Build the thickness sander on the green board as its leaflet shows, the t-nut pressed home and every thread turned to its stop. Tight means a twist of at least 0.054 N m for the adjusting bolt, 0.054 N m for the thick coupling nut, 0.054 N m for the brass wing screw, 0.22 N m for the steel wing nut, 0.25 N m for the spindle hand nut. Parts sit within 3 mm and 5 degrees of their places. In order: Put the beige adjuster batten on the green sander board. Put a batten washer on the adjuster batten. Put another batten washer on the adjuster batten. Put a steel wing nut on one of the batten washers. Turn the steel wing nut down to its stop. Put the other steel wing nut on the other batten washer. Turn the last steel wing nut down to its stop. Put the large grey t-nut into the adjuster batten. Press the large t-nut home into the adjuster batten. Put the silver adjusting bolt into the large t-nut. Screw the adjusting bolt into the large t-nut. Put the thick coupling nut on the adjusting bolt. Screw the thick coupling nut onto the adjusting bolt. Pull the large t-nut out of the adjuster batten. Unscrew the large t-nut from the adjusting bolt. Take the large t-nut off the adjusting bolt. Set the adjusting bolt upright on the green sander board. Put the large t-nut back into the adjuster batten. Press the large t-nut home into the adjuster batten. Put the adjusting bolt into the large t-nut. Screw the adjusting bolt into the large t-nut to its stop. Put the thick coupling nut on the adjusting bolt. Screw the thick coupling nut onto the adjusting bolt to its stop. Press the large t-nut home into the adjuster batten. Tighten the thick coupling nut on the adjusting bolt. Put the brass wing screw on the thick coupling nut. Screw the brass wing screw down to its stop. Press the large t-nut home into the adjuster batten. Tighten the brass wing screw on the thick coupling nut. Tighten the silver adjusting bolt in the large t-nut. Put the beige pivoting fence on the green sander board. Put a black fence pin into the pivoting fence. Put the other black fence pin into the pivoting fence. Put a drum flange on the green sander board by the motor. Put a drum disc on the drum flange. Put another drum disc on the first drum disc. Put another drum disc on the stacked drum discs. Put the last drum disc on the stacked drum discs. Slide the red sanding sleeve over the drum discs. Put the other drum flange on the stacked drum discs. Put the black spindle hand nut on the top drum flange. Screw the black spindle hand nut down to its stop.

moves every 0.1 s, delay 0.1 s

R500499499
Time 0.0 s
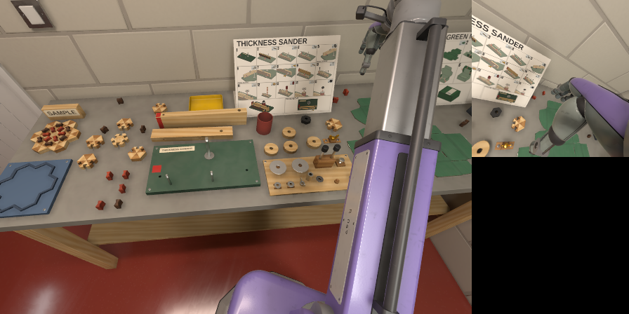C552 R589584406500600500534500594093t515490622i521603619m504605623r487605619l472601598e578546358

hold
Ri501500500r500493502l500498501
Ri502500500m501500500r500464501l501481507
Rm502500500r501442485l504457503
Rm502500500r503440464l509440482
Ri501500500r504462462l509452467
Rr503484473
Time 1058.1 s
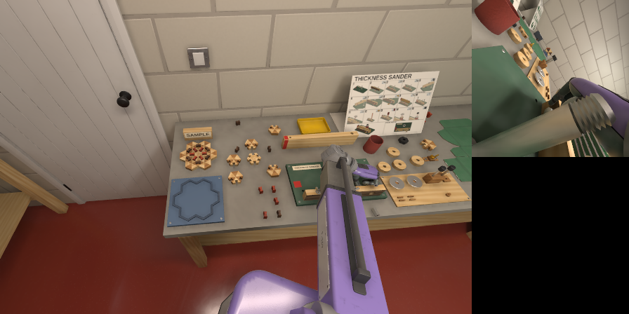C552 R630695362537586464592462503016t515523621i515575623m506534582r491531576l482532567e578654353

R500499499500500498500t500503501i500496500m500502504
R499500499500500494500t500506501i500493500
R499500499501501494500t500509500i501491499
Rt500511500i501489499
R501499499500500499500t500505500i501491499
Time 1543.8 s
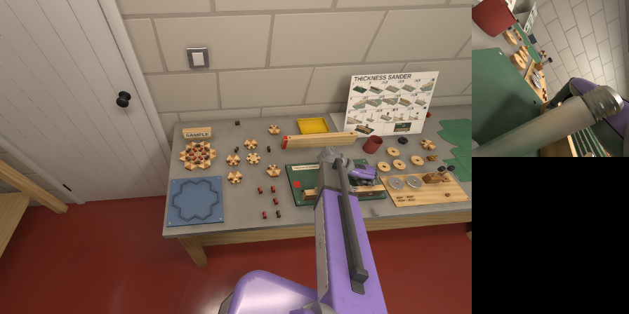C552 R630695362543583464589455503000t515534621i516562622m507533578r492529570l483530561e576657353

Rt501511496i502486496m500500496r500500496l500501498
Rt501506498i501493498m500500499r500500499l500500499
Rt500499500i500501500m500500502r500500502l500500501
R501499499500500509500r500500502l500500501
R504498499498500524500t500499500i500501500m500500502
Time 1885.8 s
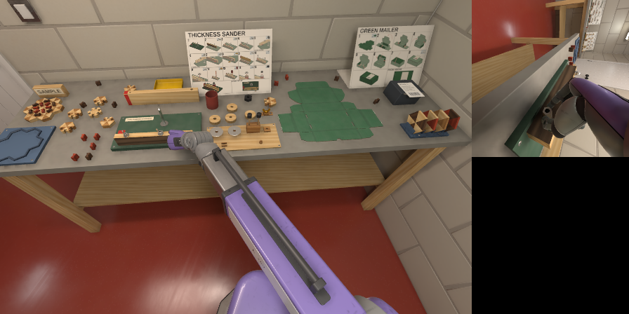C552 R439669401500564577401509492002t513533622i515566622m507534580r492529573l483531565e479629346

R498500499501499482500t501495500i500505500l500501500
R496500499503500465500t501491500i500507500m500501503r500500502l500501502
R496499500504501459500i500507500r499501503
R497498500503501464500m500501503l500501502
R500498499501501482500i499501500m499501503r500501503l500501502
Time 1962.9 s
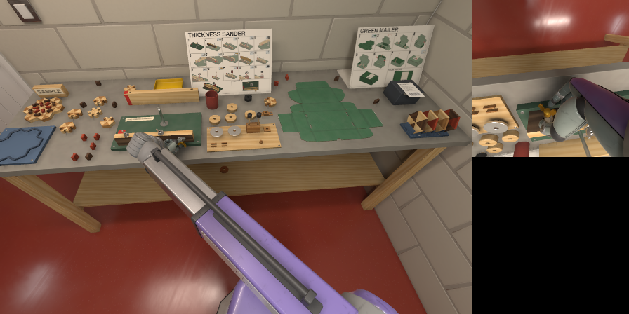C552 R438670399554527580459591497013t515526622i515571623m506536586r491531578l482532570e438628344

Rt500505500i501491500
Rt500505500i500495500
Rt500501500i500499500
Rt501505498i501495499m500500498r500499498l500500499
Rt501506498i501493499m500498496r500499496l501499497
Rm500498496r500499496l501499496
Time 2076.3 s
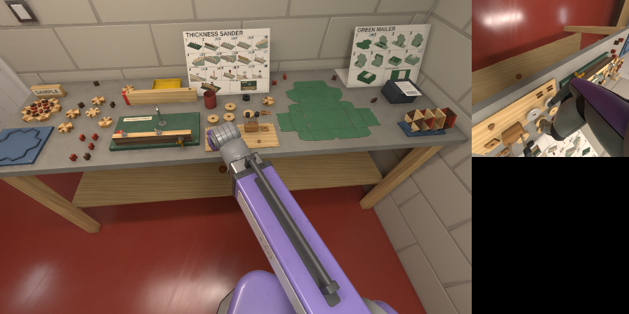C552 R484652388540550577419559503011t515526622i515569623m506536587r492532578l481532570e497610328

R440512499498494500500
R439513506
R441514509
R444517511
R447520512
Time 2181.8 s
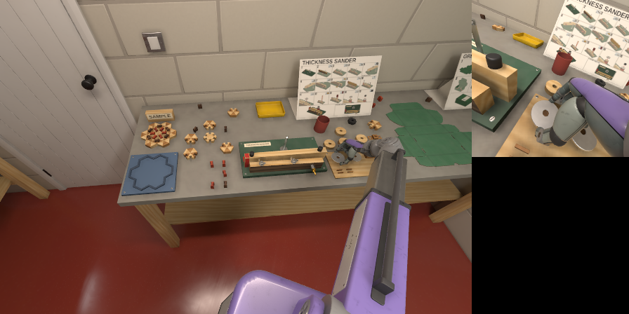C552 R614698403466594497492500600029t516511623i516579623m507531574r492528567l484530558e623647356

R497475500
R491466501m500501498r500501497
R482458503
R472455505
R462456507
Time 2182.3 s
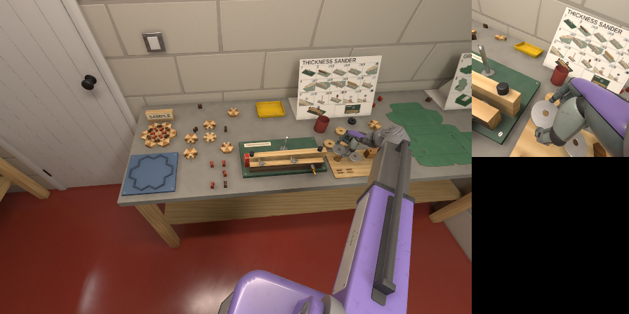C552 R609683404466594497492500600030t516511623i516579623m507532571r492529564l483531557e619636357

R455461508
R450467510
R447474511
R444480511
R442488511
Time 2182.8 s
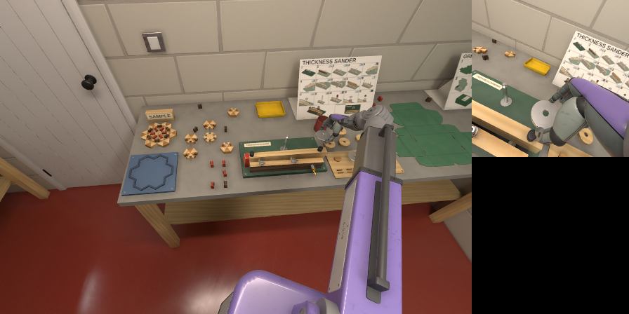C552 R585666409467594497492500600030t516511623i516579623m507533571r492529564l483531557e600620360

R442495511
R442504512
R448512510
R460521507
R476521504
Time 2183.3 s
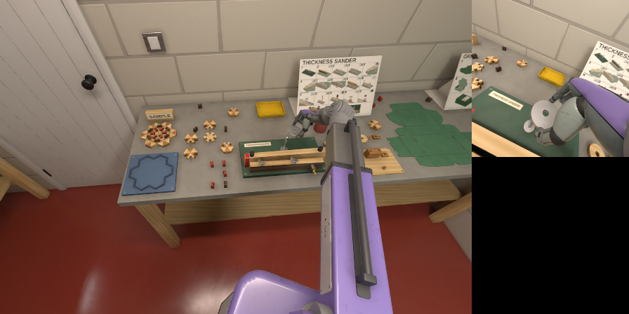C552 R557668415467594497492501600030t516511623i516579623m507533571r492529564l483531557e575620365

R489512501501500501500
hold
R501499498
hold
R501499499
hold
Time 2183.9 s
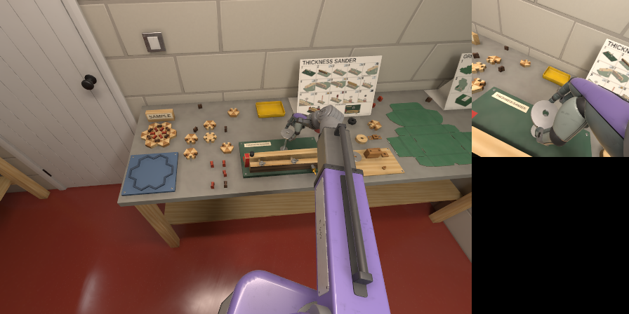C552 R553672416466594498492500600030t516511623i516579623m507533571r492529564l483531557e570625365

hold
R502501499499500500500
R502503499
R502504499
R501503499
R501503499
R501503499
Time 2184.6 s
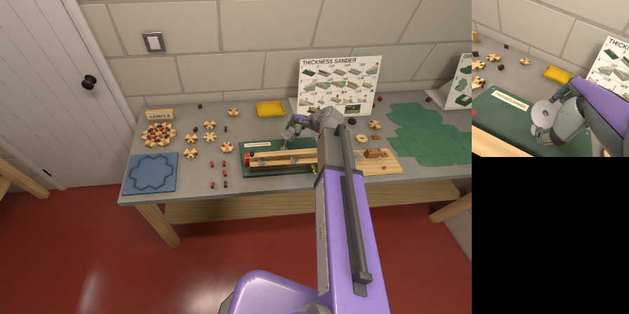C552 R553674416466594497492501600030t516511623i516579623m507533571r492529564l483531557e571626366

R501503499
R500502499
R500501498
hold
R501499499
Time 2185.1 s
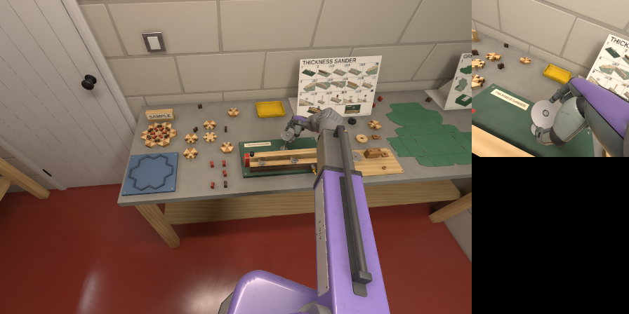C552 R553676416466594497492501600030t516511623i516579623m507533571r492529564l483531557e570628366

hold
hold
R500508499
R500518499
R501524499
R501523498
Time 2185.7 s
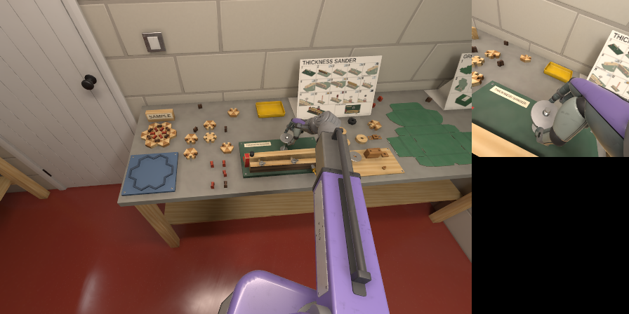C552 R553681416466594497492501600030t516511623i516579623m507533571r492529564l483531557e571631366

R501523498
R500523499500500500500
R500523499
R500522499
R501515499
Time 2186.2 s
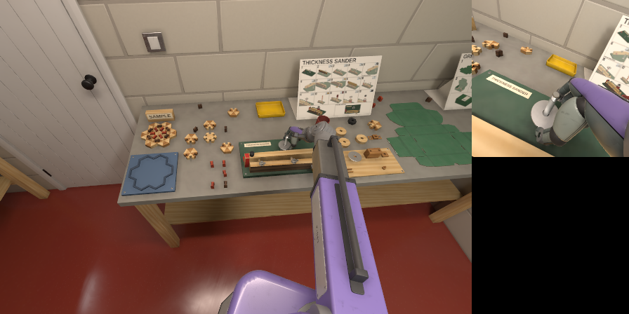C552 R553693416466594496492501600030t516511623i516579623m507533571r492529564l483531557e571641366

R501507499
R501502499
R500502499
hold
hold
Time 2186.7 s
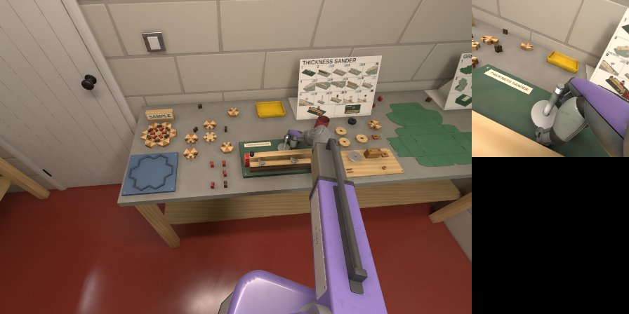C552 R553697416466594496492501600030t515511623i516579623m507533571r492529564l483531557e571646367

Rt501516497i501482498m500500499
Rt500505500i500494500m500500499r500500499
Rt500499500i501500500m500500501r500500501l500500501
Ri501500500m500500501r499500500l499500500
Rt500499500i501500500r500500499l500500499
Rt500499500r500500499l501500500
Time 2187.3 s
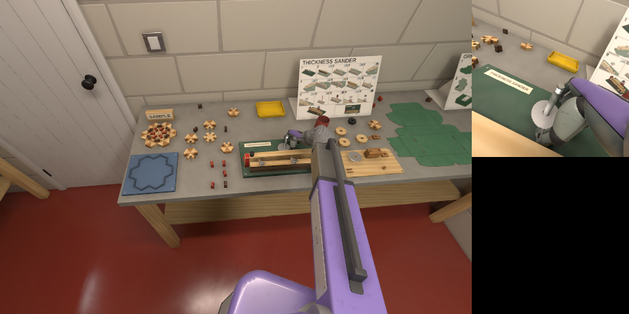C552 R553697416466594496492501600032t516509623i516581623m507533571r492529565l482531557e571646367

Rt500497500i500502500l501500500
Rt499493499i499508499m500501505r500500503l500499504
Rt499493499i499509499m500502510l500500505
Rt499494499i499505500m500502511r499501509l500501509
Rt500499500m499502509l500501506
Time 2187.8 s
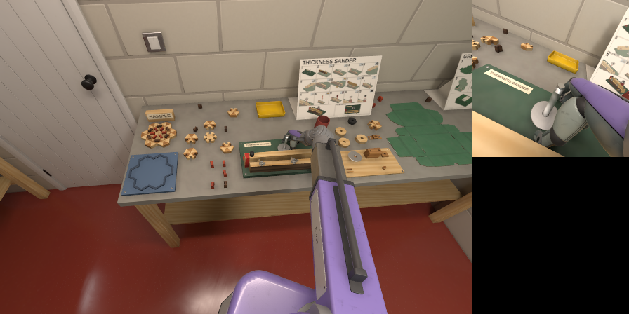C552 R553697416466594496492501600042t515503622i516588622m507533576r492529567l482530559e571646367

Rt500503500m499502506r499501504l500500506
Rt500504500m500501504r500501503l500500505
Rt500504500r500501503
Rm500501501r500501503
Rm500501501l500501502
hold
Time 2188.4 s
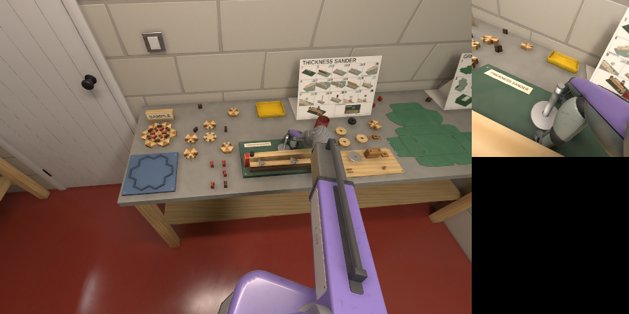C552 R553697416466594496492501600042t515506622i515589622m506536586r492531577l482531569e571646367

Rl500501502
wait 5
R501494498
R501484498
R501452499
R503426500
R516437501
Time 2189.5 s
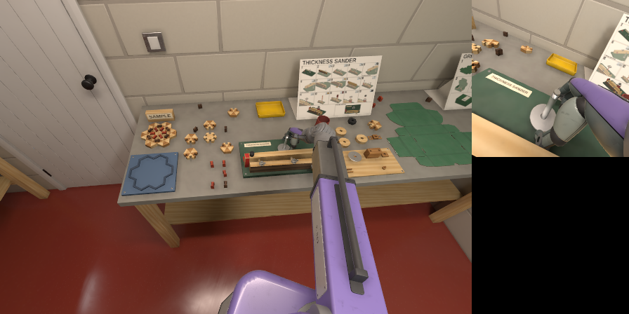C552 R553690416466594496492501600041t515506622i515589622m506537587r491531578l482532570e571639366

R531471503
R546498506
R553510508
R556515508
R557516508
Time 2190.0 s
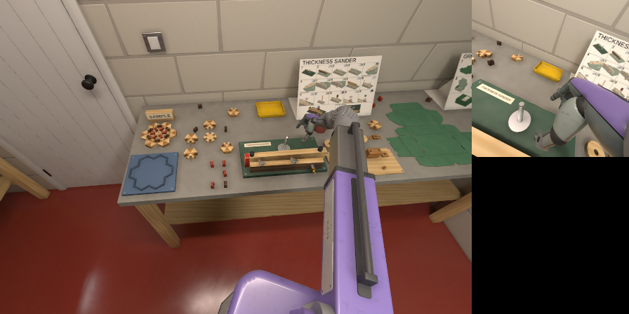C552 R569676419466594496492501600041t515506622i515589622m506537587r491531578l482532570e584628369

R556517508
R556519508501500500500
R555521507
R552522507
R541525505
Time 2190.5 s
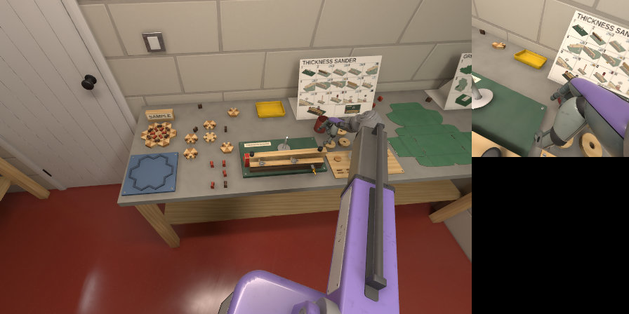C552 R597685423465594497491500600041t515506622i515589622m506537587r491531578l482532570e610636375

R529524504
R515516501
R506505500
hold
hold
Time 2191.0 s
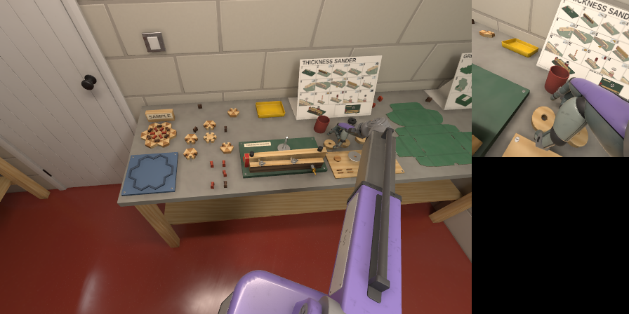C552 R610695425465594497492500600041t515506622i515589622m506537587r491531578l482532570e621645377

hold
R500499499
R500500499
R500503498
R499507498
R499510499500499499500
R499511499
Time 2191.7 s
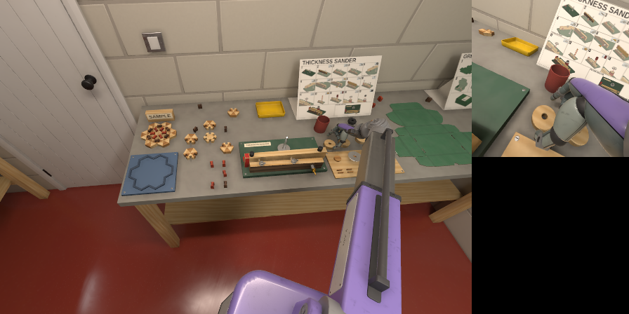C552 R610696425465594497492500600041t515506622i515589622m506537587r491531578l482532570e621646377

R500509499
R500507499
hold
hold
hold
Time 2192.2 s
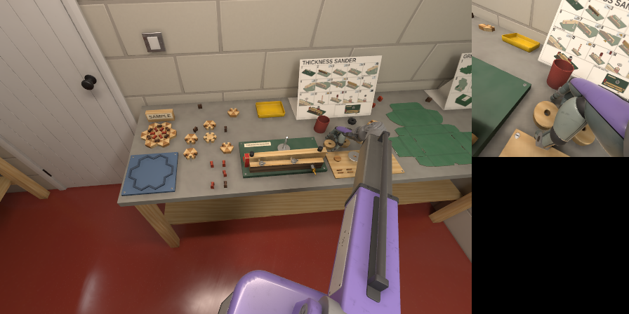C552 R610701425466594496491500600040t515507622i515589622m506537587r491531578l482532570e621650378

R500499498501500500500t500501500i500497500
Rt500503500i500495500
Ri500495500
Ri500494500
Rt500501500i500492500
Rt500501500i500491500
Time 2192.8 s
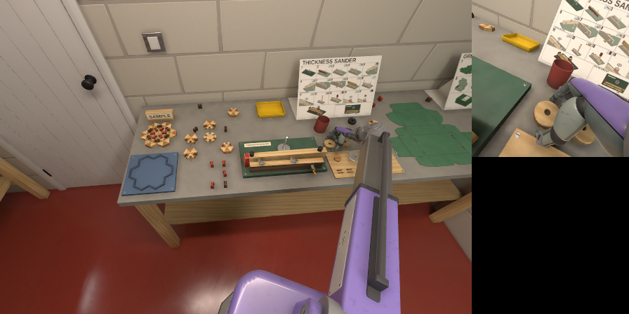C552 R610701425466594497491500600035t515510622i515583622m506537587r491531578l482532570e621650377

Rt500502500i500493500
Rt500503500i500497500
Rt500506500i500494500m500499499r500500499l501500500
Rt500512498i501487499m500498496r500499496l501500497
Rt501517497i502480497l502499496
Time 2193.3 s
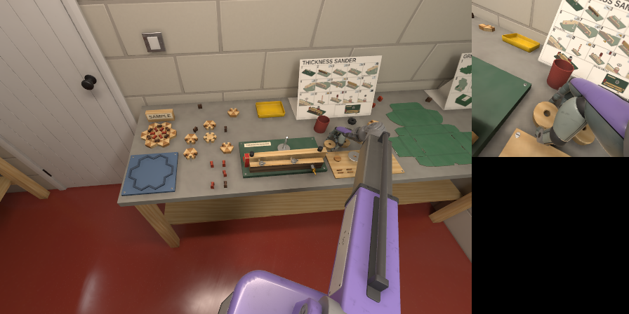C552 R610701425466594497491500600030t515512622i515577623m506536587r491531578l482532570e621650377

Rm500498496r500499496
Rt501518497i502478497m500498496r500499496l502500496
Ri502479497m500498496r500499496l501499496
Rm500499496r500499496l501499496
Rm500499496r500499496l501499496
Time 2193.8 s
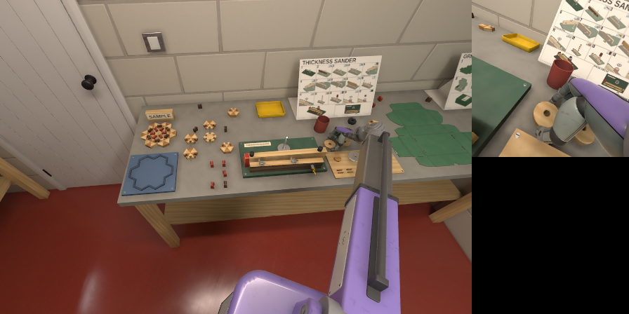C552 R610701425466594497491500600026t516513622i515575623m507533580r492530573l483531564e621650377

Rm500499496r500499496
Rt500519496m500499496r500499496l501500498
R500496499m500499496r500499496l500501498
R500492499
R500485499m500500497r500500497l500501499
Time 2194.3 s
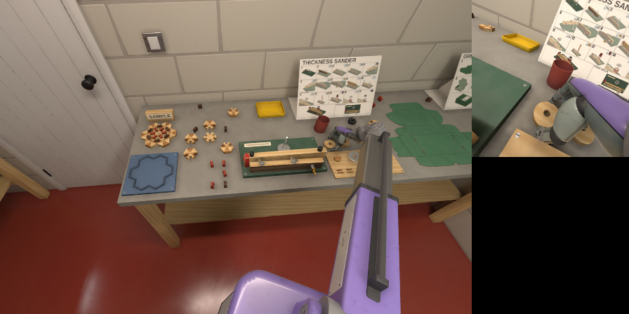C552 R610700425466594497491500600025t515513622i515575623m507531573r492528567l483530558e621650377

R498480499
R488474497
R475471495m500501498r500501497
R461469493
R451471491
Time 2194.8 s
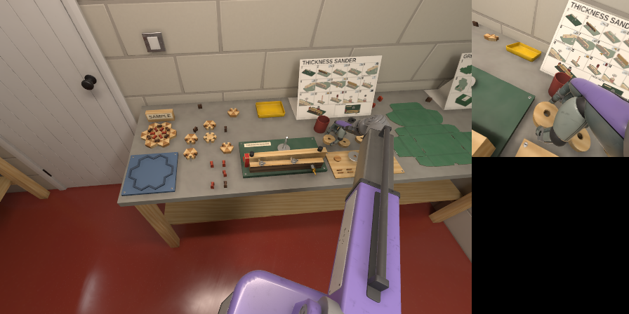C552 R604689424466594497491500600025t515513622i515575623m507532570r492529565l483531557e617641376

R447473490
R445475490
R444475490
R445476490
R445478490
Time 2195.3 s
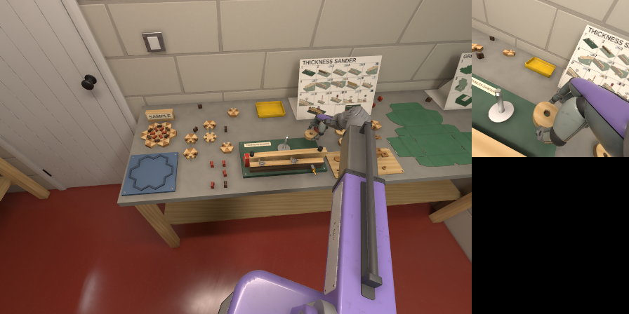C552 R577676420467594497491500600026t515513622i515575623m507532570r492529564l483531557e593629370

R446480490
R452488491
R462497493
R479501496
R492500498
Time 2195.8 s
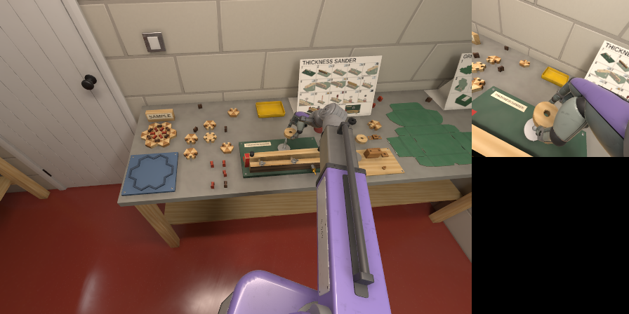C552 R553671416467594497491500600026t515513622i515575623m507532570r492529564l483531557e572623366

R500499499
hold
hold
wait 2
R501499501498500501500
R501500503496500501500
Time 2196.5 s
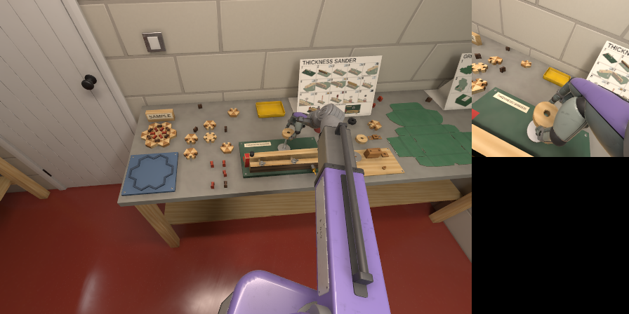C552 R552671416466594497491500600026t515513622i515575623m507532570r492529564l483531557e570624365

R501502502
R500503500
R500503499
R500503499
R501503499
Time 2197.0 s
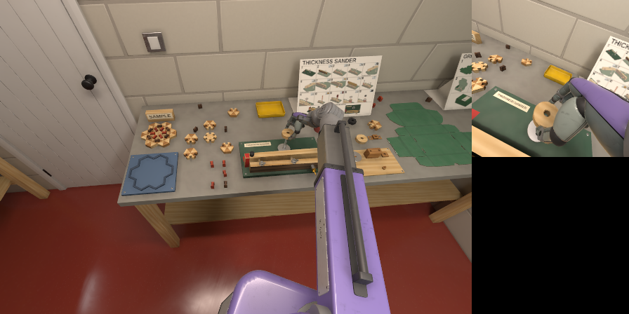C552 R552672417465594494491503600026t515513622i515575623m507532570r492529564l483531557e571624368

R501503499
hold
hold
hold
R500509499
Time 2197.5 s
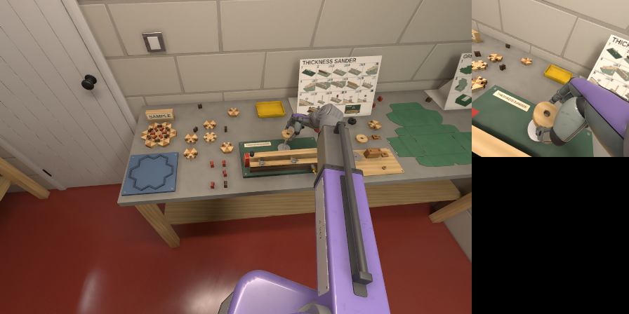C552 R552674417465594494491503600026t515513622i515575623m507532570r492529564l483531557e571625368

R500518499
R500523499
R501522499
R501523499
R501523499
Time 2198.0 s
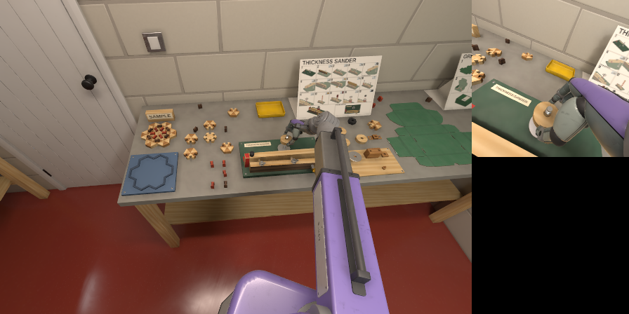C552 R552683417465594494491503600026t515513622i515575623m507532570r492529564l483531557e571632368

R500523500
R500521499
R501515499
R501508499
R500503499
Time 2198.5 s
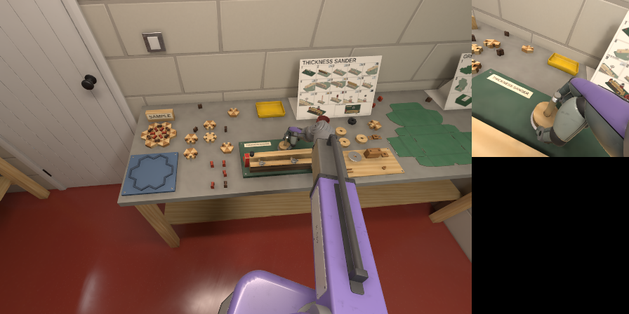C552 R552693417465594494491503600026t515513622i515575623m507532570r492529564l483531557e571642368

R500501500
hold
R501500499
hold
hold
